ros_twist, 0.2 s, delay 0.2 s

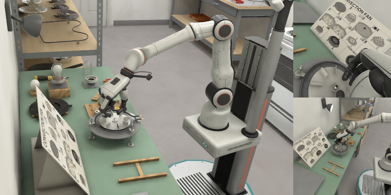R 623 -63 102, 3 7 -100, 98 21 5, 15, tips 24 41 154, 24 93 156, 9 62 105, -14 57 94, -31 56 84. Base. Camera 1146 1112 919, -44 -76 -48, -88 47 8

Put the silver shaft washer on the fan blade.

twist: {linear: {x: 0.004, y: -0.220, z: 0.042}, angular: {x: -0.03, y: -0.02, z: -0.27}}
gripper: {position: 0.015}
thumb: {thumb_x: 0.000, thumb_y: 0.000, thumb_z: 0.000}
index: {index_x: 0.000, index_y: 0.000, index_z: 0.000}
middle: {middle_x: 0.000, middle_y: 0.000, middle_z: 0.000}
ring: {ring_x: 0.000, ring_y: 0.000, ring_z: 0.000}
little: {little_x: 0.000, little_y: 0.000, little_z: 0.000}
cmd_vel: {linear: {x: 0.000, y: 0.000}, angular: {z: 0.00}}
